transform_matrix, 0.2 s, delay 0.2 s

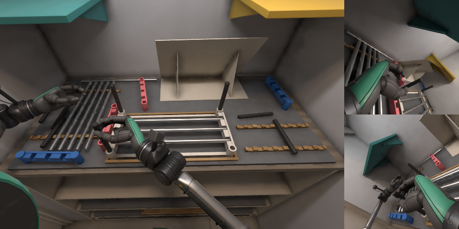R 311 284 167, -26 97 0, 97 26 1, 9, tips 15 35 123, 24 59 125, 7 59 125, -10 43 57, -22 42 52. L 438 452 155, 18 -98 0, -98 -18 8, 27, tips 15 -26 125, 24 -68 125, 6 -68 126, -10 -40 66, -21 -39 59. Base. Head 14 43. Camera 108 21 503, 66 18 -73, 25 -97 -2
right matrix: -0.007 0.966 -0.259 0.311 -0.005 0.259 0.966 0.284 1.000 0.008 0.003 0.167; gripper: 0.009; thumb: 0.015 0.035 0.123; index: 0.024 0.059 0.125; middle: 0.007 0.059 0.125; ring: -0.010 0.043 0.057; little: -0.022 0.042 0.052
left matrix: 0.077 -0.980 0.181 0.438 0.015 -0.180 -0.984 0.452 0.997 0.078 0.001 0.155; gripper: 0.027; thumb: 0.015 -0.026 0.125; index: 0.024 -0.068 0.125; middle: 0.006 -0.068 0.126; ring: -0.010 -0.040 0.066; little: -0.021 -0.039 0.059
base: 0.000 0.000 0.000
head: 0.250 0.751

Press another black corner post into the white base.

right matrix: -0.008 0.966 -0.259 0.311 -0.005 0.259 0.966 0.285 1.000 0.009 0.002 0.152; gripper: 0.000; thumb: 0.023 0.085 0.087; index: 0.018 0.030 0.110; middle: 0.004 0.031 0.107; ring: -0.010 0.043 0.056; little: -0.022 0.042 0.051
left matrix: 0.077 -0.980 0.181 0.438 0.015 -0.180 -0.984 0.452 0.997 0.079 0.001 0.155
